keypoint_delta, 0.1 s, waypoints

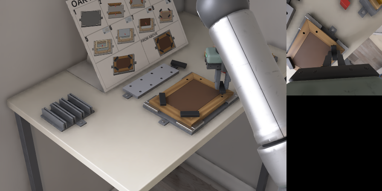R 240 762 1080, 0 100 3, 100 0 3, 17. Camera 1665, 0 60 80, 100 0 0

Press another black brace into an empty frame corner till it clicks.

R500500500516499501483499500
